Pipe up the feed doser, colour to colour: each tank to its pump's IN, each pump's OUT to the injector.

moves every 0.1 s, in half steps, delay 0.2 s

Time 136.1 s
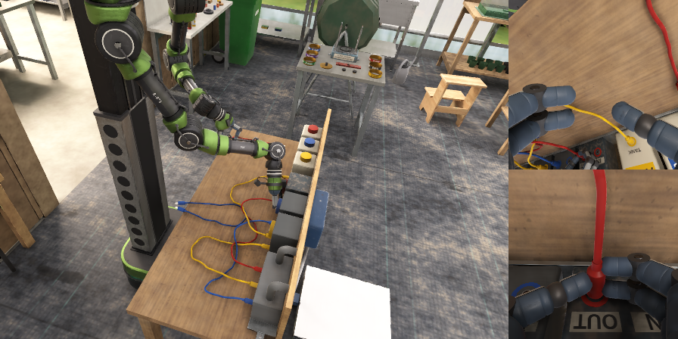C542 R540752483521598496516500599006t500491626i512514630m488514631e451671489 L486733556530593479580488559031t500525629i512477630m488477630e416668631

hold
R528494492
hold
R530494493
R528492492
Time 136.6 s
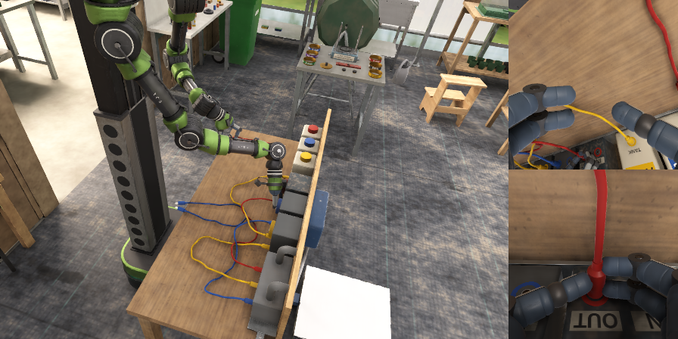C542 R540752483521598496516500599006t500491626i512514630m488514631e451671489 L486733556530593479580488559031t500525629i512477630m488477630e416668631

R530490493
R532490492
hold
hold
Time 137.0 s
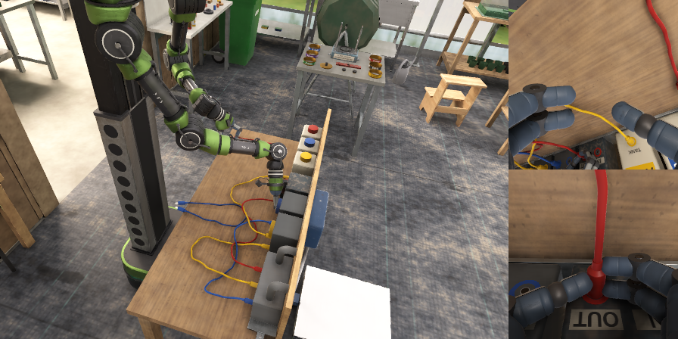C542 R541753482521598496516500599006t500491626i512514630m488514631e452671489 L486733555530593479580488559031t500525629i512477630m488477630e416668631

hold
R512494496 L496502484497486506500
R496498502 L488502468493470513500
R494498501t500510493i500488493m500488492 L476502451487450518500
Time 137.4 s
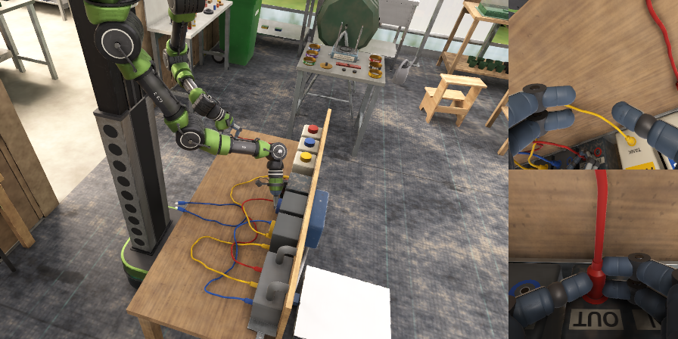C542 R540752482521598496516500599006t500491626i512514630m488514631e451671489 L486733555530593479579489560031t500525629i512477630m488477630e416668630

Rt500497500i500500498m500500497 L468502444484436525500
Rt500487503i500508500m500508499 L463500443480426526500
R498496501t500485504i500509501m500510500 L460500446477422528500
Rt500487504i500509501m500509501 L461500448471422527500
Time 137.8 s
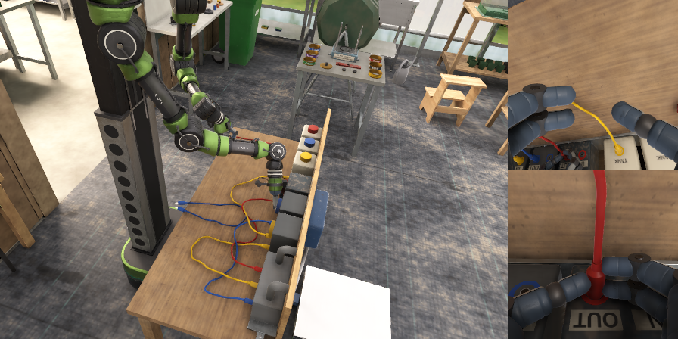C542 R540753483522597497516500599013t500486626i512516630m488516630e449672488 L482734547525595479555504583031t500525629i512477630m488477630e425673622

R494492501t500495502i500504501m500504501 L465500451467424527500
R481478503t500499500i500501500 L468500453464426526500
R463460504500502500500 L470500457462426527500
R436434503501512497500 L472500460464424526500
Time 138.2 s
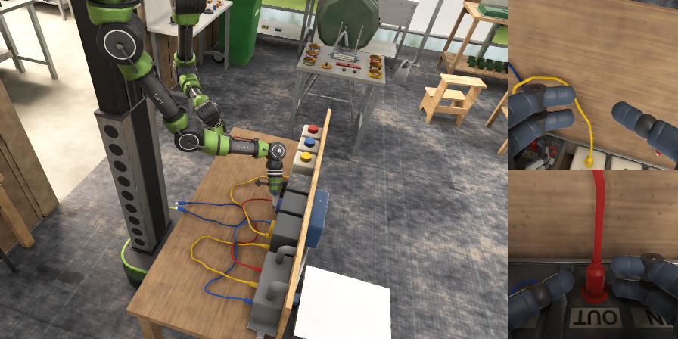C542 R540751483522598497516500599032t500475630i512523631m488524631e448672488 L476734538521594472512526596031t500525629i512477630m488477630e427676615

R410418496502524492500t500501500 L470500461468424529500
R388420476506538486500 L473500462473424530500
R377432452510546481500 L473500462478424535500
R375454426513554477500 L475500461481422537500
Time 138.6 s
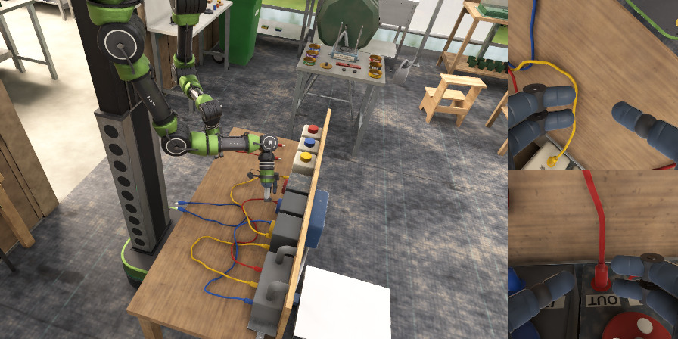C542 R527739482525597495527498596031t500476630i512523631m488524631e433678486 L472734531521591464466542584031t500525629i512477630m488477630e426677613

R376470412515560476500 L474500460487422539500
R379486401515564481500 L474500460493422542500
R382494398515568485500 L474500460497424545500
R385498396513570491500 L474500460493424542500
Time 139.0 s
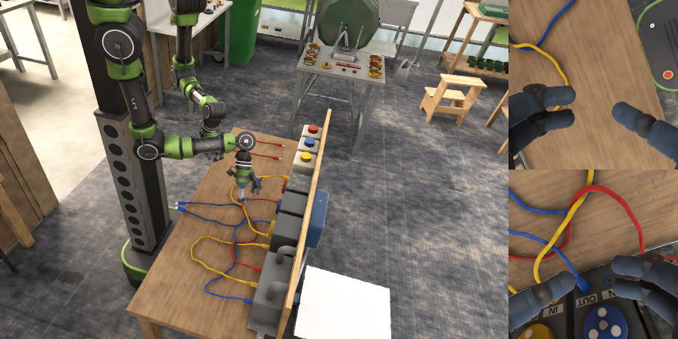C542 R507733469536593493555485582030t500476630i512523631m488524631e410681482 L467735524518592465424536555031t500525629i512477630m488477630e427678609

R388500396511572494500 L473502462491422539500
R389500398508574498500 L473502462490422537500
R389500398506574499500 L473502462490420537500
R389500398504572500500 L473502462495420537500
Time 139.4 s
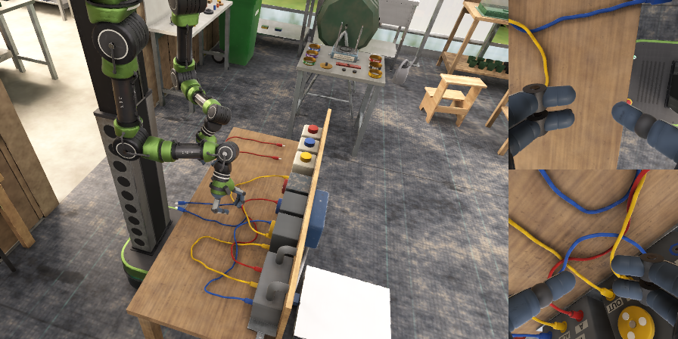C542 R486733448535592484585476547030t500476630i512523631m488524631e398680484 L463735517511594468401514508031t500525629i512477630m488477630e428679606

R390500396503570501500 L472504460497420538500
R390500396499566503500 L471504459502422538500
R392500395496564502500 L473506458509422538500
R393500396498558501500 L473506458514424538500
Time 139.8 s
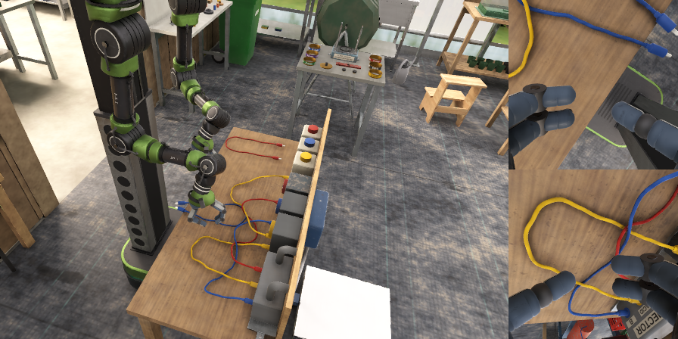C542 R469733433528593475596475513030t500476630i512523631m488524631e395680489 L459736511506595470406495468031t500525629i512477630m488477630e428679607

R395502402499552498500 L475508457518424538500
R412502416499540498500 L472510456522424538500
R431500435498528496500 L472512456527426538500
R459498461 L471514454532428535500
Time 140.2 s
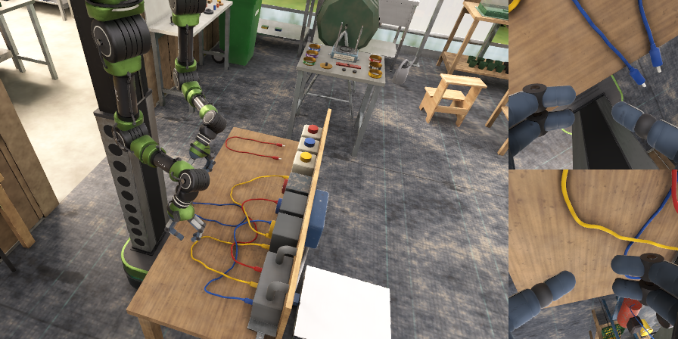C542 R452734416520592467595474483030t500476630i512523631m488524631e398680493 L454737504495598480432483429031t500525629i512477630m488477630e431679604

R481498481 L471516454533430532500
L470520452533430528500
L470522452533434523500
L471524454526448518500
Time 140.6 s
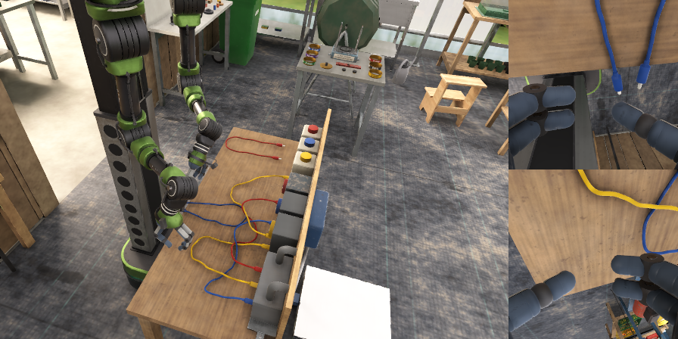C542 R447733411518592466594473478030t500476630i512523631m488524631e400680494 L449740496482598495470489405031t500525629i512477630m488477630e436681597

L472524460517464511500
L481518476507480505500
L490508490504490503500
hold
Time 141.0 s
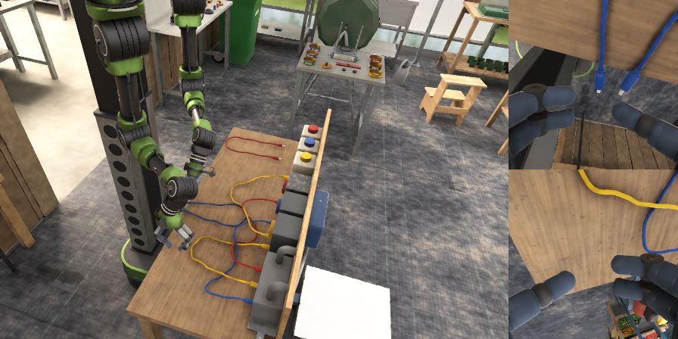C542 R447734410518592465594473478030t500476630i512523631m488524631e400680494 L445744489474597501494500400031t500525629i512477630m488477630e439681589

hold
hold
R498500501500502500500 L498500501
hold
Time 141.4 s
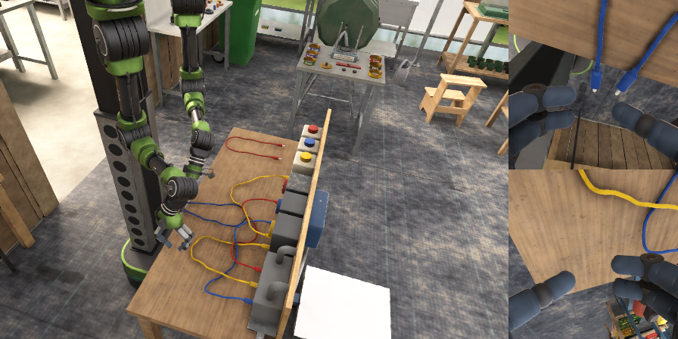C542 R447733410518592465594473478030t500476630i512523631m488524631e400680494 L445745489473596502496501400031t500525629i512477630m488477630e439681588

L495508503492500498500t500498500i500501500m500501500
L488520507481500494500t500492496i500506498m500506498
R497498504 L476538510466502491500t500498499i500502499m500502499
L466554513450504488500t500492497i500506498m500506498
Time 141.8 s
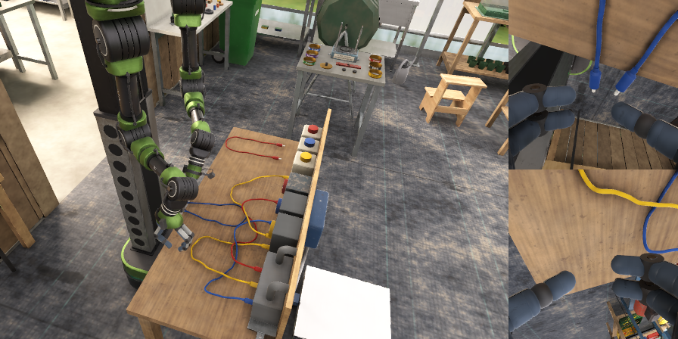C542 R447734410518592465593473477030t500476630i512523631m488524631e400680493 L444746488474597498496497400027t500522629i512479630m488478630e438681591

L465562514444504484500t500502502i500499501m500499501
R499498503 L470562512447502485500t500497500i500503500m500503500
L483560507459498488500t500503502i500498501m500498501
L495558496m500499501
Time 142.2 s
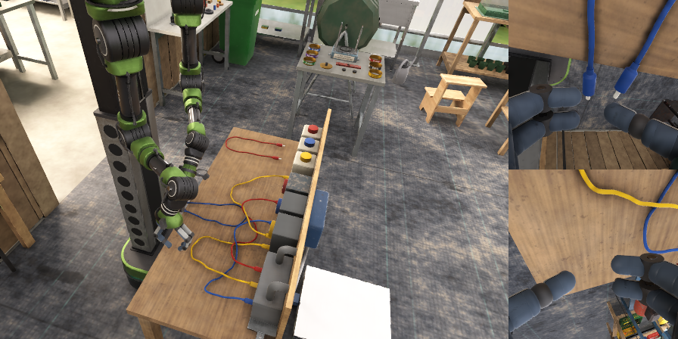C542 R447734411518592465593473477030t500476630i512523631m488524631e400680494 L438755489481594471492469405021t500519628i512481630m488481630e436680602

L503552489i500498501
L503540485
L501528488t500496500i500504500m500505500
Li500505500
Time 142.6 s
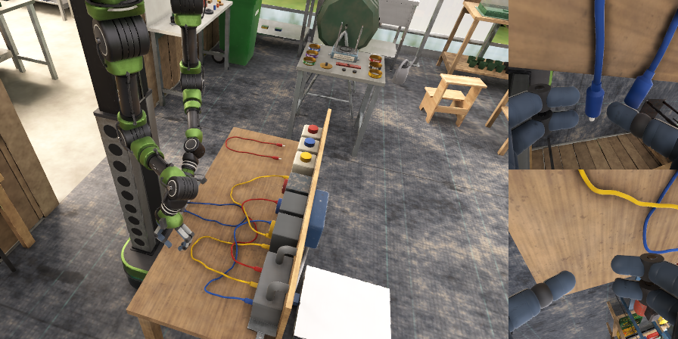C542 R447734411518592465594473477030t500476630i512523631m488524631e400680494 L438764488484591461492460409023t500520629i512480630m488480630e437680601

Lt500496500m500505500
Lt500496500i500505500m500505500
Lt500498500i500505500m500505500
Lt500501500i500505500m500499500
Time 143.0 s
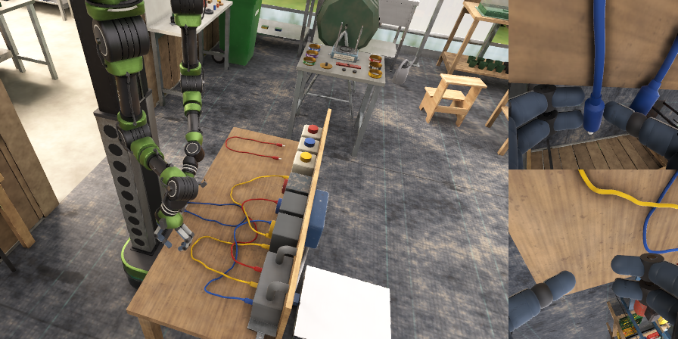C542 R447734411518592465593473477030t500476630i512523631m488524631e400680494 L438766487484591461492460409013t500516629i512486630m488486631e437680599

Lt500497498i500502499m500503498
Lt500487492i500507495m500509494
Lt500479485i500513491m500516491
Lt500479484i500516490m500517490
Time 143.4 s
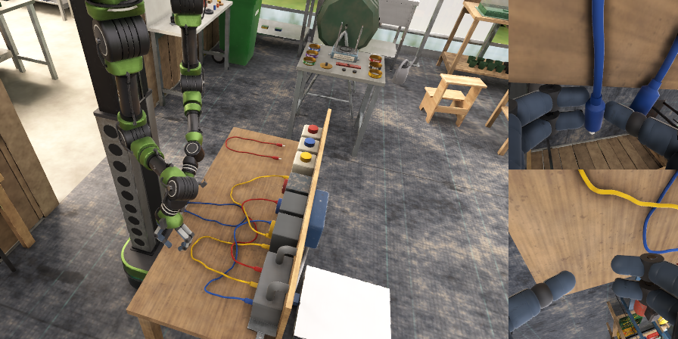C542 R447734410518592465594473477030t500476630i512523631m488524631e400680494 L438766487484591461492460409011t500515628i512488630m488487630e437680599

Lt500481486
Lt500486492i500514492m500516491
Lt500493499i500507496m500515492
Li500506497m500516491
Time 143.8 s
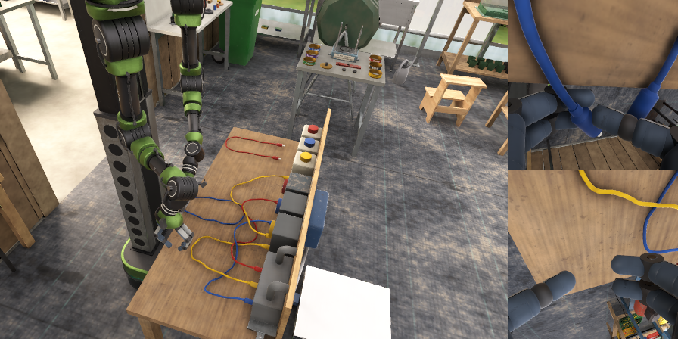C542 R447734411518592465594473477030t500476630i512523631m488524631e400680494 L438766487484591461492460409000t500505621i512494627m488485632e437680599

Lm500517490
Lt500493498i500507496
hold
hold
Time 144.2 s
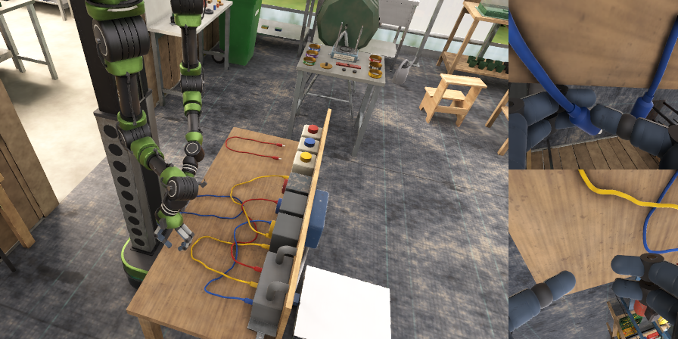C542 R447734410518592465594473477030t500476630i512523631m488524631e400680494 L438766487484591461492460409000t500506623i512494629m488485633e437680599

hold
hold
L499500503
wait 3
L499488498507508501500
L499478498517516502500
L505466497530526502500
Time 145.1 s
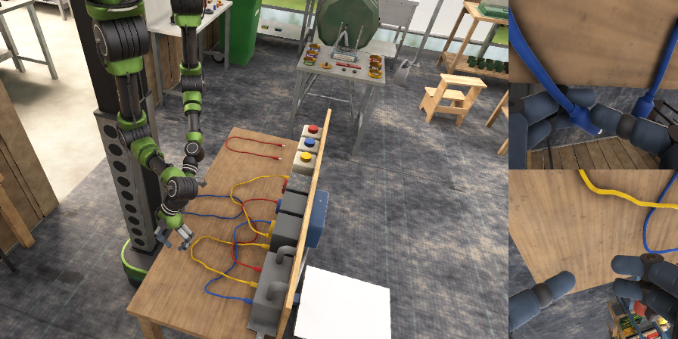C542 R447734411518592465593473477030t500476630i512523631m488524631e400680494 L438766487484591462491461409000t500506623i512494629m488485633e437680599

L517466498539532502500
L539472497543532500500t500491496i500509494m500519489
L559482500541530501500t500489495i500510493m500521488
L572490503534526500500t500488493i500512492m500523486
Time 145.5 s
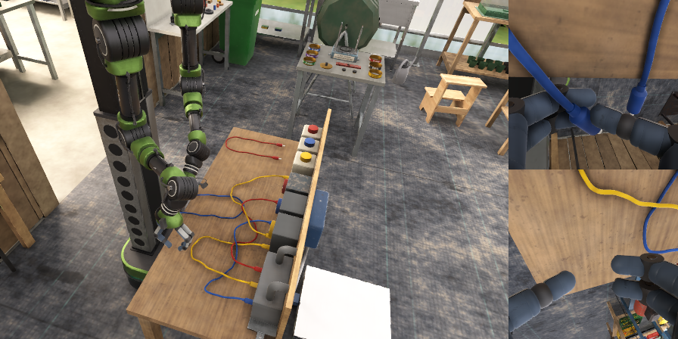C542 R447734411518592465593473477030t500476630i512523631m488524631e400680494 L440761487478596483476478406000t500505623i512494629m488485633e438681591

L576492502528520501500t500487492i500513491m500524485
L576496502521516500500t500489494i500512492m500523486
L575498501516512500500t500491496i500510494m500521487
L566498501512510501500t500493498i500507495m500519489
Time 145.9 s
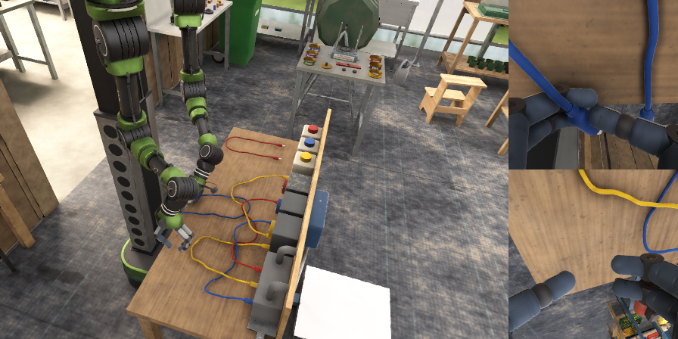C542 R447734410518592465594473477030t500476630i512523631m488524631e400680494 L453760487477597503464494407000t500504622i512495628m488484633e442681579

L557500501509508500500
L544504502
L533510503
L524512503
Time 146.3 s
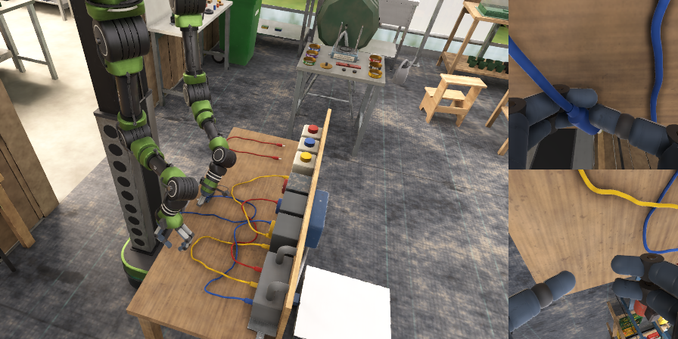C542 R447734410518592465594473477030t500476630i512523631m488524631e400680494 L463760487477597510459499409000t500505623i512495629m488484634e447679572

L519514501
L512510501
hold
L501500502
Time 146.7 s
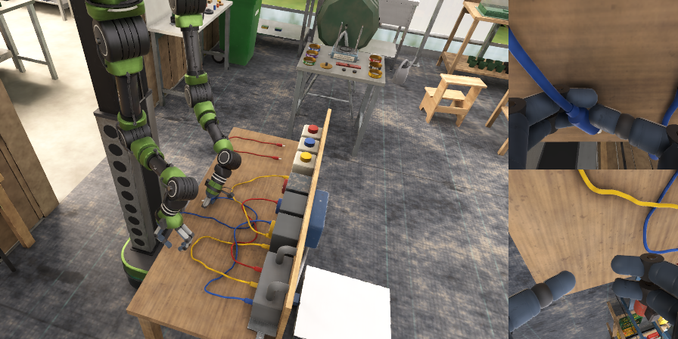C542 R447734410518592465594473477030t500476630i512523631m488524631e400680494 L467762487477597510459500409000t500505623i512495629m488484634e449679569

hold
L499498503
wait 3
Lt500499500i500501497m500513491
L499498503499496498500t500511505i500490501m500501495
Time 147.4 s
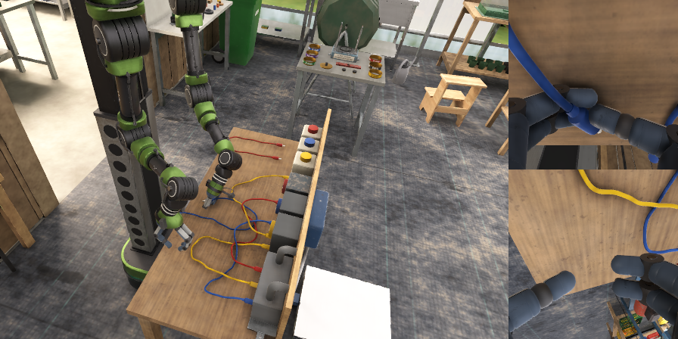C542 R447734410518592465594473477030t500476630i512523631m488524631e400680494 L467762487477597510459500409000t500505623i512495629m488484634e449679569

L499498503499492498500t500520507i500483502m500492497
L500498504500486500500t500520506i500482503m500488499
L501500506500480500500i500488501m500490500
L502500508500474500500t500505500m500496500
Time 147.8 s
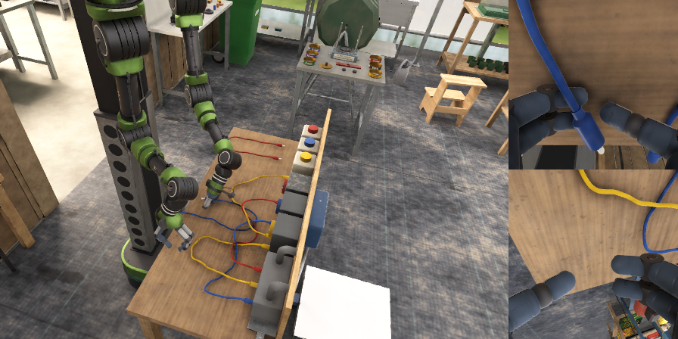C542 R447734410518592465594473477030t500476630i512523631m488524631e400680494 L467762488477597509462500407025t500522629i512480630m488479631e448679570

L502500508500468500500t500501500
L502500508500466500500
L501498506498468501500
L501498506498474501500
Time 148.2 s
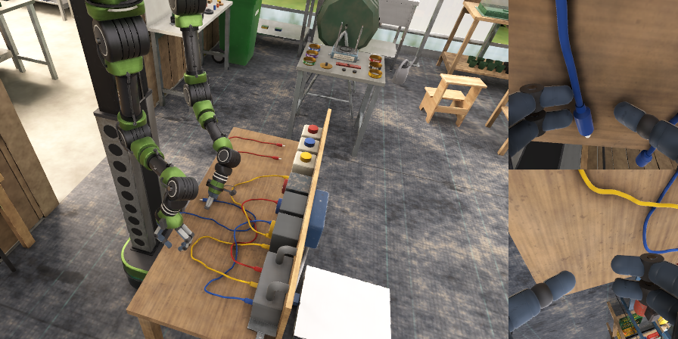C542 R447734410518592465594473477030t500476630i512523631m488524631e400680494 L468762488475597506479500402035t500526630i512475630m488475630e446680574

L500498504500480500500
hold
L497500504500494500500
hold
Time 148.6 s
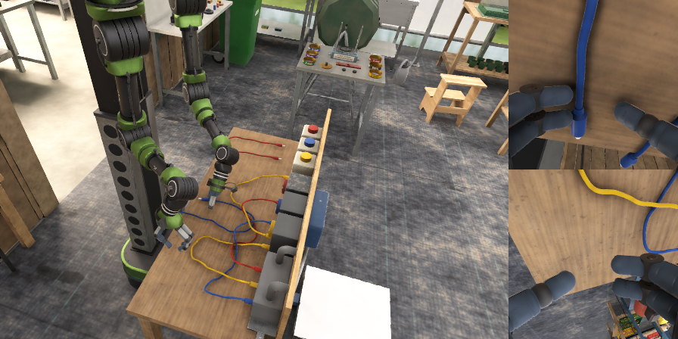C542 R447734410518592465594473477030t500476630i512523631m488524631e400680494 L468762489474597502491500400035t500526630i512475630m488475630e445680577

hold
hold
L496498509t500499500
L492498518t500496498i500503499m500503499
L482500521499504498500t500498500i500502500m500502500
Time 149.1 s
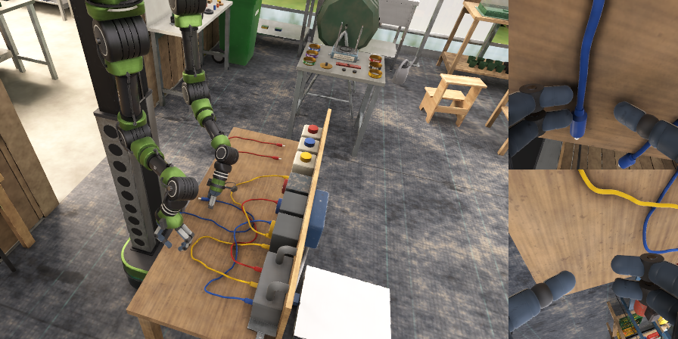C542 R447734410518592465594473477030t500476630i512523631m488524631e400680494 L468762489474597502492500400035t500526630i512475630m488475630e445680578

L472502520499508498500t500496498i500503499m500503499
L469502514500508500500t500501500i500500501m500500501
L473500510t500501501i500500501
L482500505
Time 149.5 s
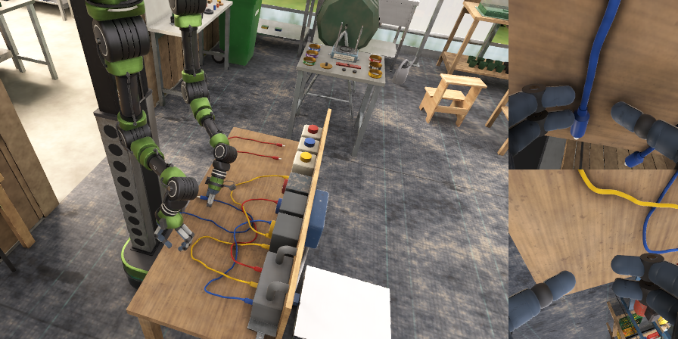C542 R447734410518592465594473477030t500476630i512523631m488524631e400680494 L465763492475597502490500401029t500523628i512477630m488478630e443681581

L490500503
hold
hold
L493502504500506500500
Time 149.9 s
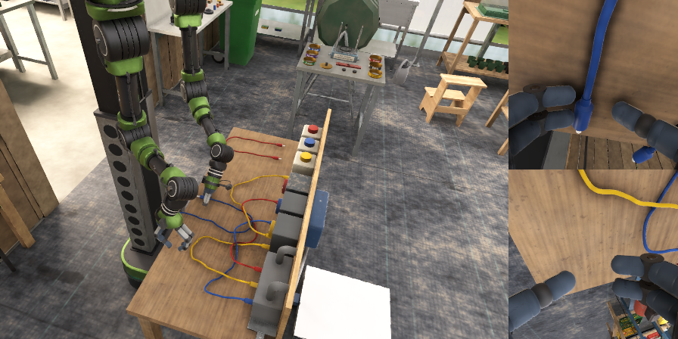C542 R447734410518592465594473477030t500476630i512523631m488524631e400680494 L462763493475597503489500401031t500525630i512477631m488477631e442681582

L487502505500510500500
L485502506500514500500
L485504506500512500500t500496500i500504501m500505500
Lt500495500i500505501
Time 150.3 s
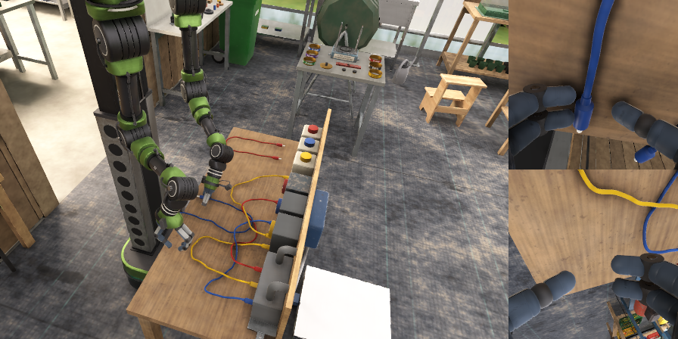C542 R447734410518592465594473477030t500476630i512523631m488524631e400680494 L461763493475597504485500401031t500525630i512477630m488477631e442681582

L493504504t500495500m500506500
L496504502501502502500t500495500i500504501m500505500
Lt500495500i500504501m500505500
Lt500495500i500504501m500505500
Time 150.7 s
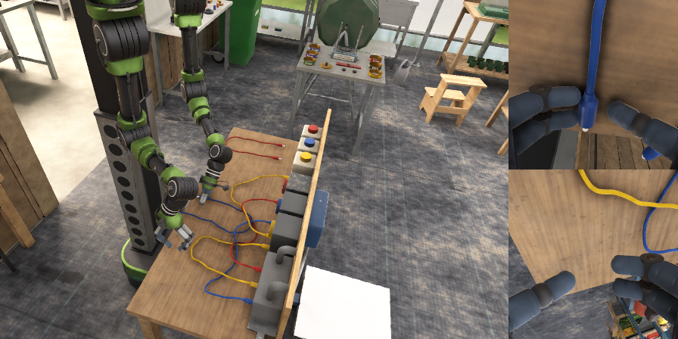C542 R447734411518592465594473477030t500476630i512523631m488524631e400680494 L460763493475597505481500402020t500519630i512482630m488482631e442681582

L499504503500500500500t500495500i500504501m500506500
Lt500495500i500504501m500501500
Lt500499500i500499501m500501499
Lt500492494i500505497m500508495
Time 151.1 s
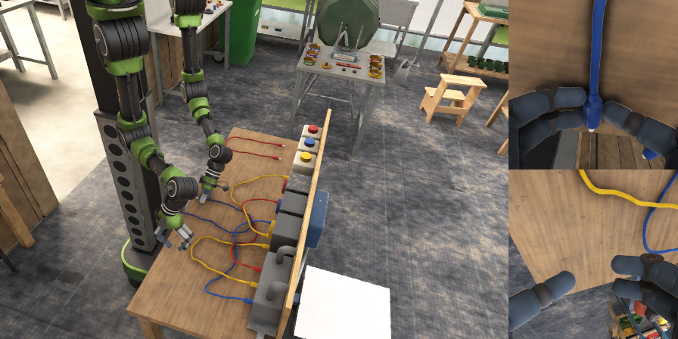C542 R447734410518592465594473477030t500476630i512523631m488524631e400680494 L460763493475597505480500402011t500515630i512486630m488487632e442681581

Lt500484487i500511493m500515491
Lt500479483i500516491m500519489
Lm500518489
hold
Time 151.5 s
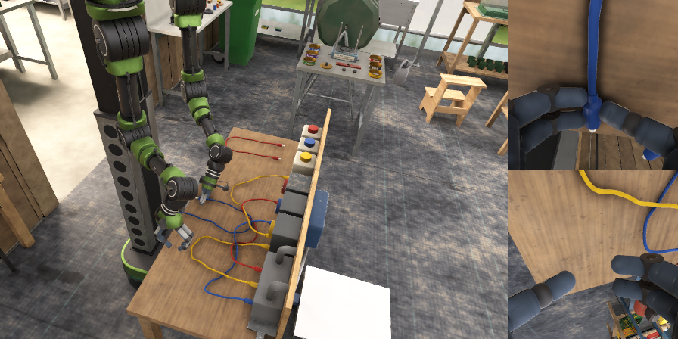C542 R447734410518592465594473477030t500476630i512523631m488524631e400680494 L460763493475597505480500402008t500512627i512487629m488487630e442681581

Lt500483488
L499504503
hold
hold
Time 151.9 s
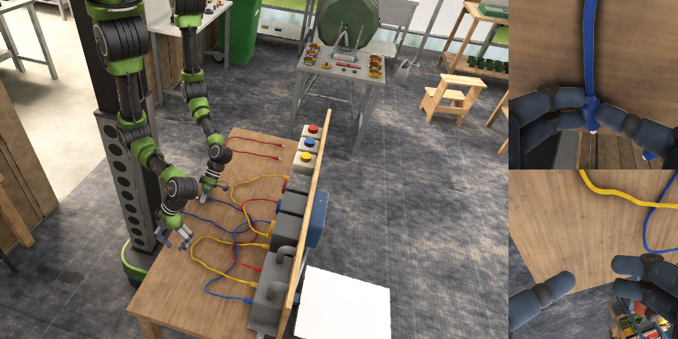C542 R447734410518592465593473477030t500476630i512523631m488524631e400680494 L460763493475597505480500402006t500510625i512487629m488487631e442681581

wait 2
L503476510500500500500
L509448518
L522420533t500484490i500515492m500517490
L534410550500502500500t500487493i500512494m500514492
L547416570496510497500t500487492i500513493m500515491
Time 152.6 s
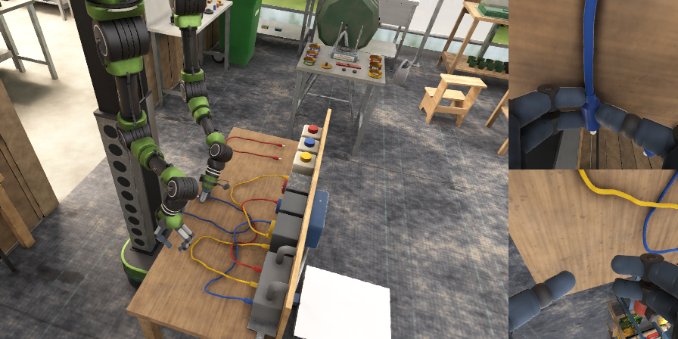C542 R447734410518592465594473477030t500476630i512523631m488524631e400680494 L461758495475597505480500402006t500510625i512487630m488487631e441681585

L557428581492522493500t500485490i500515492m500517490
L560448583481538485500t500483488i500517490m500519488
L559462577473552478500
L556474570470562469500
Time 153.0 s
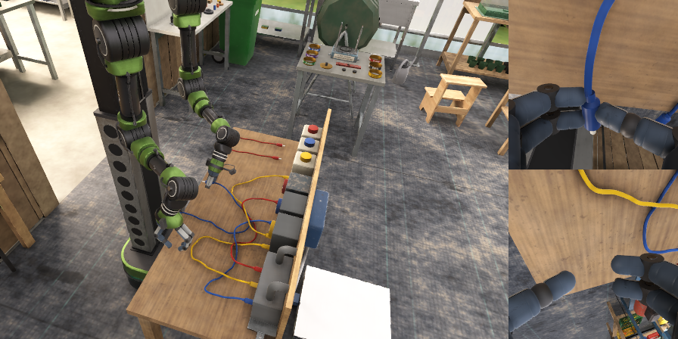C542 R447734410518592465593473477030t500476630i512523631m488524631e400680494 L469745506478597504473498404006t500510626i512487630m488487631e436681592

L550480564469566462500
L546484561471568459500
L546486557476570456500t500484489i500515491m500518489
L549490553483570455500t500487492i500513493m500515491
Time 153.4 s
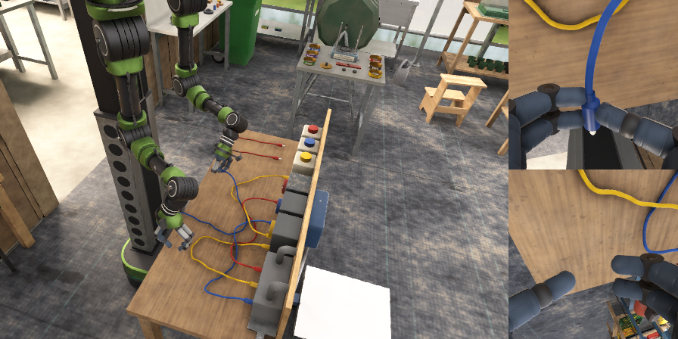C542 R447734411518592465594473477030t500476630i512523631m488524631e400680494 L479741518494599491441489420006t500510625i512487630m488487631e430680597

L549492549490572456500t500488493i500512493m500514492
L550494548497572456500
L551494545503574460500i500512493
L555494543512574462500
